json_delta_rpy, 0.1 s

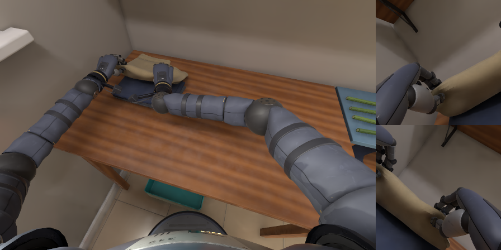R 709 109 113, 73 6 -68, 68 5 73, 2, tips 19 42 122, 24 61 126, 4 58 125, -12 54 122, -28 55 109. L 762 281 114, 71 -18 -68, -66 17 -73, 3, tips 15 -41 122, 21 -59 126, 5 -59 126, -13 -54 123, -28 -54 109. Base. Camera 123 -1 578, 57 -1 -82, -1 -100 0

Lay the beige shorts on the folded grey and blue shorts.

{"right": {"position": {"x": -5.1, "y": 1.3, "z": -4.3}, "rotation": {"roll": 0.0, "pitch": 0.3, "yaw": -0.3}, "grip": 0.00}, "left": {"position": {"x": -5.1, "y": 1.3, "z": -4.2}, "rotation": {"roll": 0.1, "pitch": 0.2, "yaw": -0.1}, "grip": 0.00}}
